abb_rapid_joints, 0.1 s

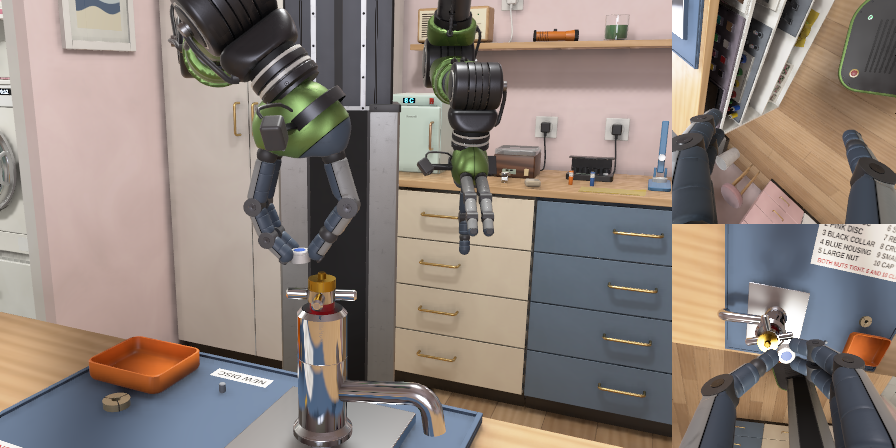R joints -14 33 66 37 -84 113, 656 -12 213, 0 0 -100, -13 -99 0, 11, tips 0 -14 145, 12 14 147, -12 13 147. L joints 0 -39 129 0 -104 0, 254 221 122, 44 0 -90, -90 0 -44, 126, tips 0 75 145, 12 -74 147, -12 -74 147. Torso joints 817. Base. Camera 1268 41 375, -97 -3 -22, -3 100 0
T_ROB_R: MoveAbsJ [-13.8,33.4,66.3,36.8,-84.3,112.9], vmax, fine, tool0;
T_ROB_R: g_MoveTo 10.5;
T_ROB_R: Set_thumb [0.0,-13.9,145.2];
T_ROB_R: Set_index [11.5,14.1,146.7];
T_ROB_R: Set_middle [-11.5,13.4,147.0];
T_ROB_L: MoveAbsJ [-0.2,-38.6,128.5,0.1,-103.7,0.2], vmax, fine, tool0;
T_ROB_L: g_MoveTo 126.1;
T_ROB_L: Set_thumb [0.0,75.2,145.4];
T_ROB_L: Set_index [11.5,-74.1,146.5];
T_ROB_L: Set_middle [-11.5,-74.1,146.5];
Set_torso [816.8];
Set_base [0.0,0.0,0.0];

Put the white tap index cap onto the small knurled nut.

T_ROB_R: MoveAbsJ [-15.5,35.8,62.3,36.6,-81.8,113.2], vmax, fine, tool0;
T_ROB_R: g_MoveTo 0.0;
T_ROB_R: Set_thumb [0.0,-7.3,142.6];
T_ROB_R: Set_index [11.5,8.6,144.7];
T_ROB_R: Set_middle [-11.5,7.7,145.0];
T_ROB_L: MoveAbsJ [-0.3,-38.7,128.6,0.1,-103.7,0.3], vmax, fine, tool0;
